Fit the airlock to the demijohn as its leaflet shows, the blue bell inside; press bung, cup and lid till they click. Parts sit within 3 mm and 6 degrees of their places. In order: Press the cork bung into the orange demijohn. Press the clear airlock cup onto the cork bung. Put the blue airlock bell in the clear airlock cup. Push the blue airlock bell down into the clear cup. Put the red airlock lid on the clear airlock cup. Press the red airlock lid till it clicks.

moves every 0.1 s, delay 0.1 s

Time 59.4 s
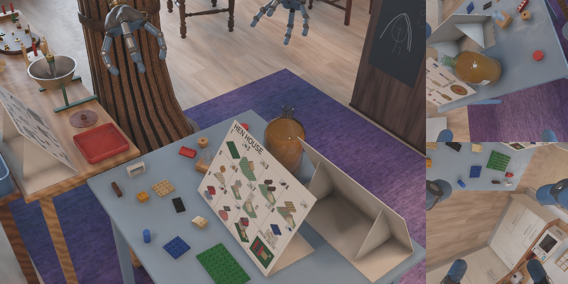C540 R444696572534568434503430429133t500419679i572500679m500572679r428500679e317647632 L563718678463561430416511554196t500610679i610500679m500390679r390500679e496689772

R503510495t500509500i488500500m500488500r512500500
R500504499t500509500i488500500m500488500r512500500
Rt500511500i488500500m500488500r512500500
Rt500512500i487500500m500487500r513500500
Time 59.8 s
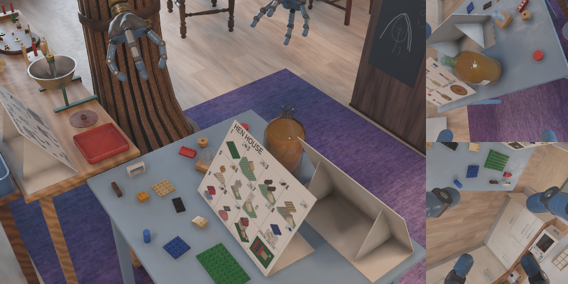C540 R444699571534567434504429430106t500432679i557500679m500557679r443500679e317647632 L563718678463561430416511554196t500610679i610500679m500390679r390500679e496689772

Rt500512500i487500500m500487500r513500500
Rt500513500i487500500m500487500r513500500
Rt500513499i488500499m500488499r512500499
R500501502t500513499i494500499m500494499r506500499
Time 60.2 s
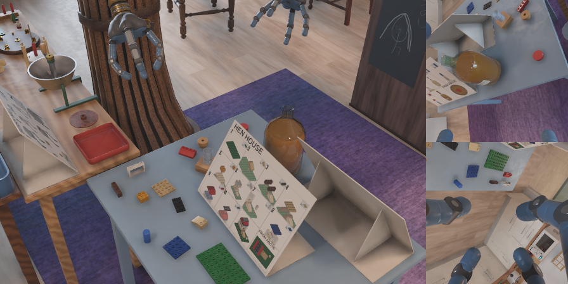C540 R444699571534567434504429430074t500449679i542500679m500542679r458500679e318647632 L563718678463561430416511554196t500610679i610500679m500390679r390500679e496689772

Rt500513500i496500500m500496500r504500500
Rt500501500i498500500m500498500r502500500
Rt500507497i484500495m500484495r516500495
R500500502t500503500i499500500m500499500r501500500
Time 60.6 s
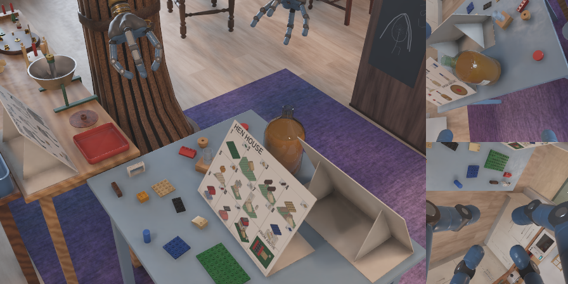C540 R444699571534567434504429430057t500458678i535500678m500535678r465500678e317647632 L563718678463561430416511554196t500610679i610500679m500390679r390500679e496689772

Rt500507498i493500497m500493497r507500497
Rt500514495i483500492m500483492r517500492 B503500502
Rt500501501i505500502m500505502r495500502 L500500501 B511499508
Rt500496503 B521498516
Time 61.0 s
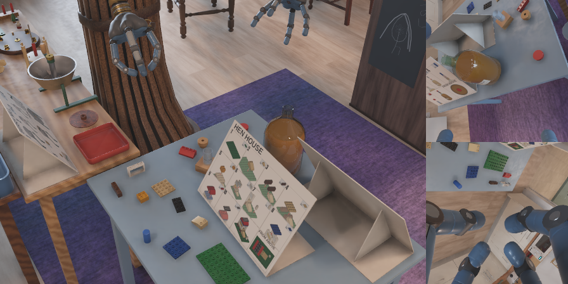C540 R447698570535567434505429430034t500470675i523500674m500523674r477500674e320647630 L564718678464561430416511553196t500610679i610500679m500390679r390500679e497689771

B530497524
B538497529
B544497533
B545497534
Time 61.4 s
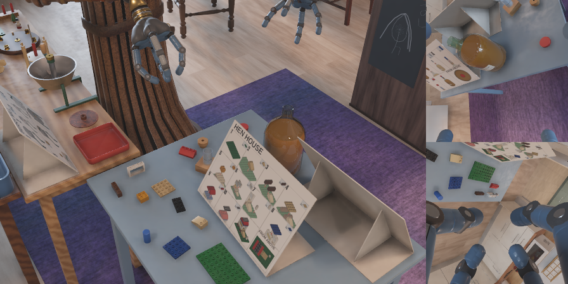C540 R472699561540567438511429431054t500463679i537500679m500537679r463500679e341648610 L580718678470561427412511546196t500610679i610500679m500390679r390500679e505689765

B544496534
B540497531
B534497527
B526498520
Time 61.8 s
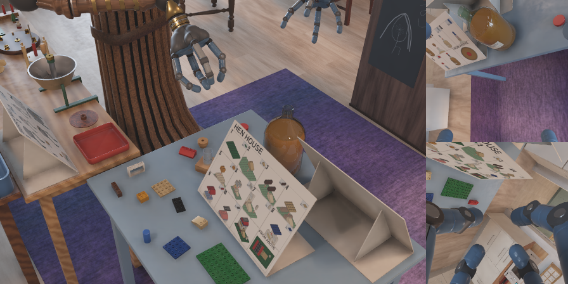C540 R501699553545567442517429432054t500463679i537500679m500537679r463500679e365647590 L598718681477561424408511537196t500610679i610500679m500390679r390500679e513689760

B516498513
hold
hold
B500500500
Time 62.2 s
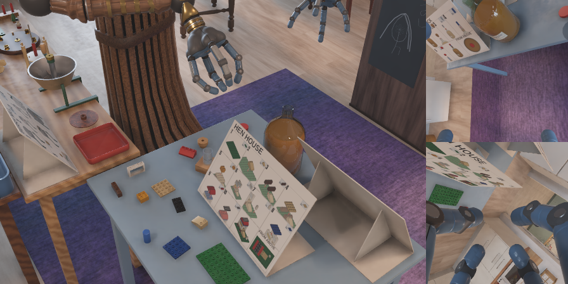C540 R508699552547567442519429432054t500463679i537500679m500537679r463500679e370647586 L601718682478561424407511535196t500610679i610500679m500390679r390500679e515689759

hold
Re505502496 Le506502500
Re504504495 L503502499e505506500
R501500501e502505495 Le504509500
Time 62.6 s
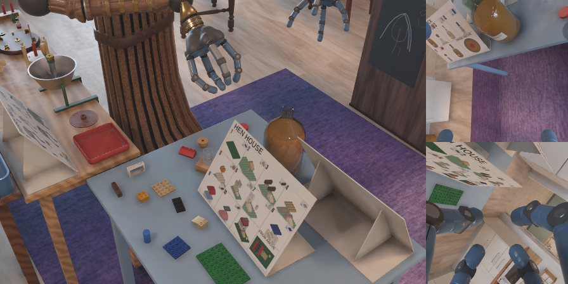C540 R508699552547567443519429432054t500463679i537500679m500537679r463500679e371648585 L602718682478561424407511535196t500610679i610500679m500390679r390500679e516691759

Re501507494 Le504511500
Re502509494 Le505514501
R498499501e503510493 L498499502e506515501
Re504511492 Le507516500
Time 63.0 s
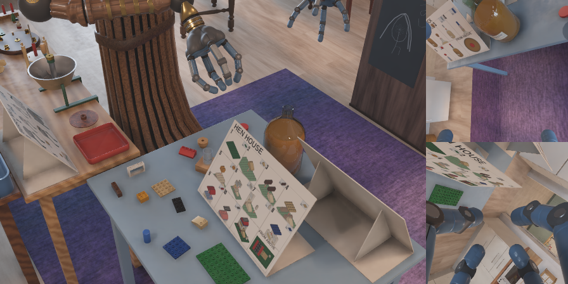C540 R508699552547567443519429432054t500463679i537500679m500537679r463500679e371652583 L602718682479561424407511535196t500610679i610500679m500390679r390500679e517697759

Re504512491 Le508518500
Re504513491 Le509519501
Re504513491 Le509519501
Re504512491 Le510518500
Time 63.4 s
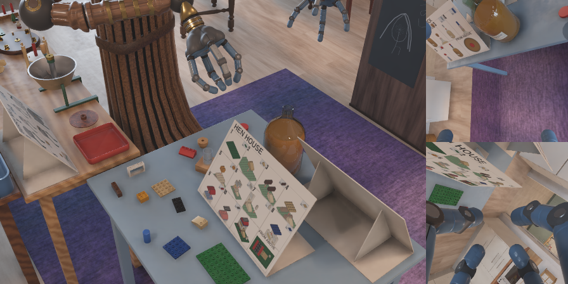C540 R508699552547567443519429432054t500463679i537500679m500537679r463500679e372658580 L602718682479561424407511535196t500610679i610500679m500390679r390500679e519705760

Re505511491 Le510517500
Re505511491 Le510516501
Re505510492 Le509515501
Re505509493 L500501501e509513500
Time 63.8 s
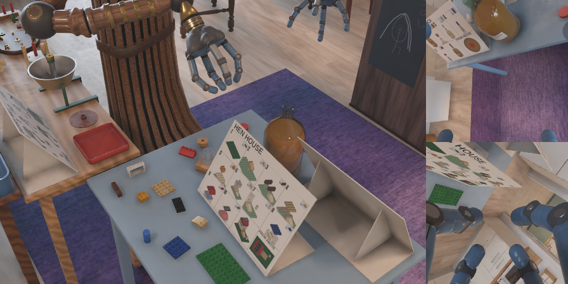C540 R508699552547567443519429432054t500463679i537500679m500537679r463500679e373664578 L602718682479561424407511535196t500610679i610500679m500390679r390500679e522713760

R500501501e505507494 L500502501e508510500
Re504505494 Le507508501
hold
R499501502
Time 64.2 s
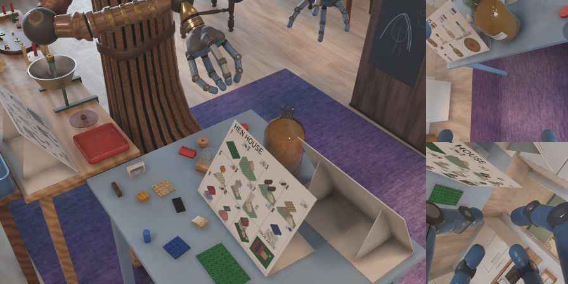C540 R508699552547567443519429432054t500463679i537500679m500537679r463500679e373666576 L602718682479561424407511535196t500610679i610500679m500390679r390500679e524717760

hold
hold
hold
R501506507
R502513513501500500500
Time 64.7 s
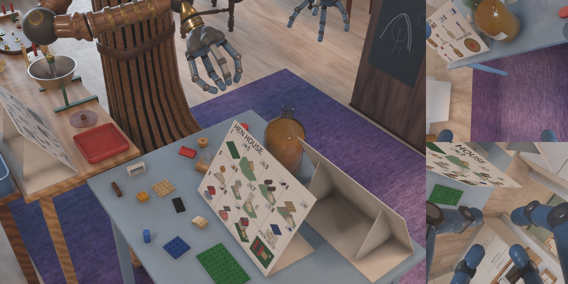C540 R508699552547567442519429432054t500463679i537500679m500537679r463500679e373667577 L602718682478561424407511535196t500610679i610500679m500390679r390500679e524716760

R502521520502501500500
R502527525502501500500
R503533531504501500500e508521510
R502538535505501499500e507522512
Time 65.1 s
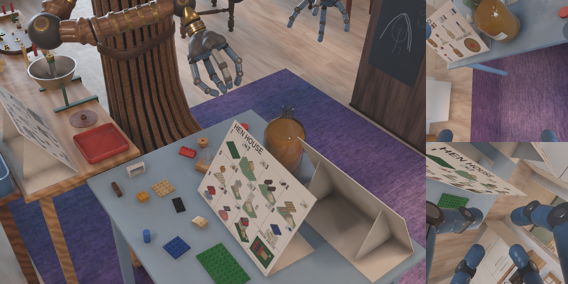C540 R509709562547569444518431430054t500463679i537500679m500537679r463500679e376675581 L602718682478561424407511535196t500610679i610500679m500390679r390500679e524717760

R501540536507501499500e503522516
R500540536508501498500e500520518
R498540535509501498500e497516517
R496541534511500499500
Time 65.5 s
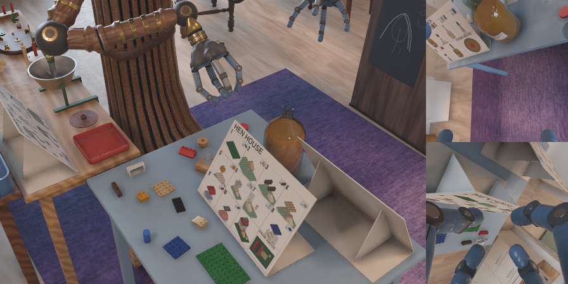C540 R510724575547573450516437424054t500463679i537500679m500537679r463500679e376682587 L602718682478561424407511535196t500610679i610500679m500390679r390500679e524717760

R494541534513500502500
R493540533515501506500
R491540532515502508500
R489541531514503510500
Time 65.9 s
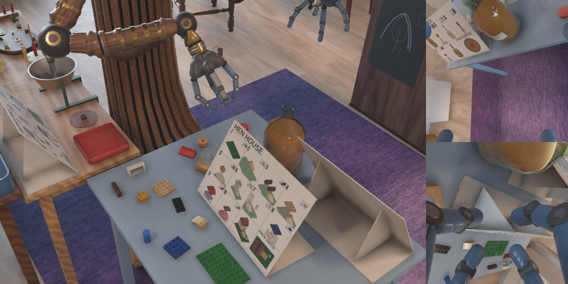C540 R508744592543583466516455412054t500463679i537500679m500537679r463500679e376690595 L602718682478561424407511535196t500610679i610500679m500390679r390500679e524717760

R487542529514503512500
R486542527514503513500
R485543524512503514500
R485545521511503514500
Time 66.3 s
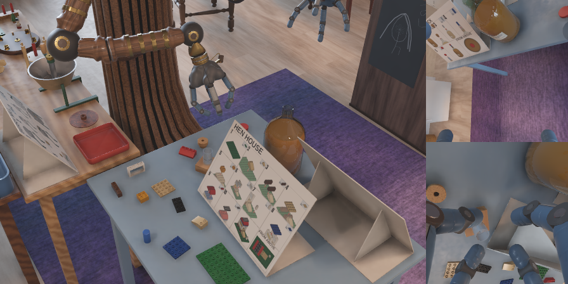C540 R502761603529594480518474405054t500463679i537500679m500537679r463500679e380694598 L602718682478561424407511535196t500610679i610500679m500390679r390500679e524717760

R485547516510503513500
R484548512509503512500
R484545507508502510500
R486540504506502508500
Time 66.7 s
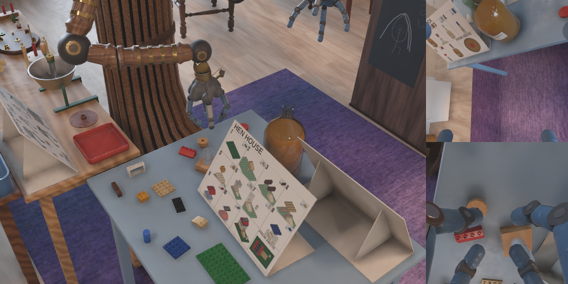C540 R494784612507600495516494401054t500463679i537500679m500537679r463500679e387700602 L602718682478561424407511535196t500610679i610500679m500390679r390500679e524717760

R490529501503501505500
R494518500502500503500
R496508500
hold
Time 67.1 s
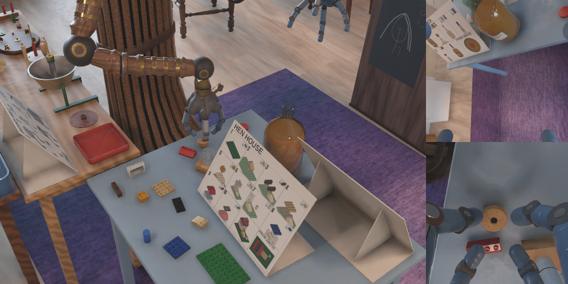C540 R490795612500600500515500401054t500463679i537500679m500537679r463500679e389701603 L602718682478561424407511535196t500610679i610500679m500390679r390500679e524717760

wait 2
R500501500
hold
R499504501
R498509502
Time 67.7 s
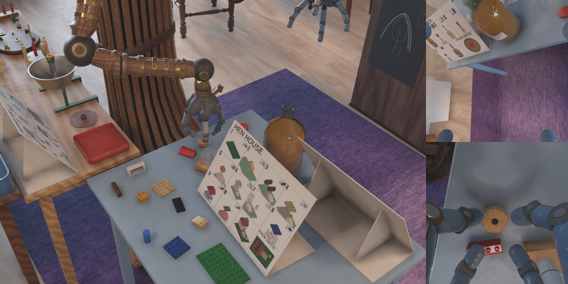C540 R490795612500600500515500401054t500463679i537500679m500537679r463500679e390702603 L602718682478561424407511535196t500610679i610500679m500390679r390500679e524717760

R498515502
R498519502
R498520501
R500517501499500499500
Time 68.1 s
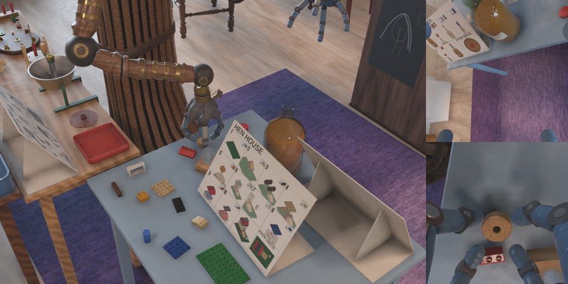C540 R490802612500600500515500401054t500463679i537500679m500537679r463500679e390703605 L602718682478561424407511535196t500610679i610500679m500390679r390500679e524717760

R500511501
R499505500
hold
hold
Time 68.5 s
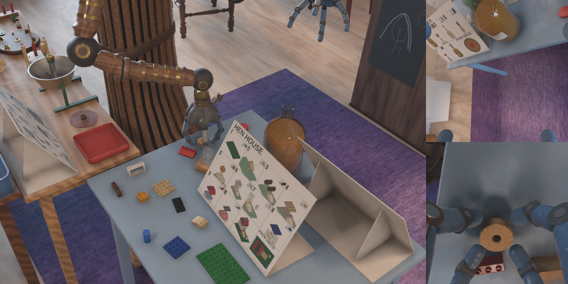C540 R490806612500600499515499401054t500463679i537500679m500537679r463500679e391703606 L602718682478561424407511535196t500610679i610500679m500390679r390500679e524717760

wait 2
Rt500503500i497500500m500497500r503500500
Rt500505500i495500500m500495500r505500500
Ri494500500m500494500r506500500
Rt500505500i494500500m500494500r506500500
Rt500505500i494500500m500494500r506500500
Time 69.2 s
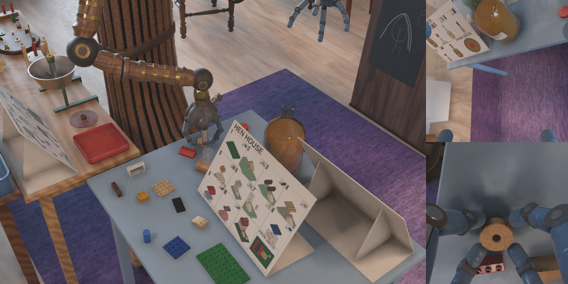C540 R490806612500600499515499401045t500468679i532500679m500532679r468500679e391703606 L602718682478561424407511535196t500610679i610500679m500390679r390500679e524717760

Rt500505500i494500500m500494500r506500500
Rt500499500i499500500m500497500r501500500
Rt500511494i482500491m500482491r518500491
Rt500523487i466500479m500466479r534500479
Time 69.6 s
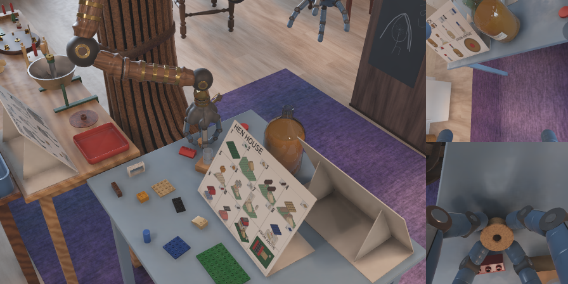C540 R490806612500600499515499401039t500470679i529500680m500528680r471500680e391703606 L602718682478561424407511535196t500610679i610500679m500390679r390500679e524717760

Rt500532480i455500467m500457467r545500467
R500499501t500530481i456501469m499458469r543500469
R500494501m499459470r542499470
R499486500i457502469m498459471
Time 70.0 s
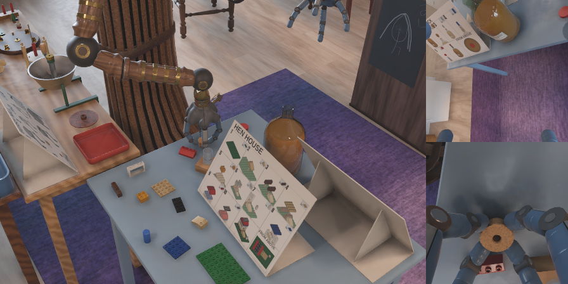C540 R490806612500600499515499401034t500472678i527499678m501526678r474501678e391703606 L602718682478561424407511535196t500610679i610500679m500390679r390500679e524717760

R500473500
R503461499500499500500
R507453497500497500500
R512450495501497500500
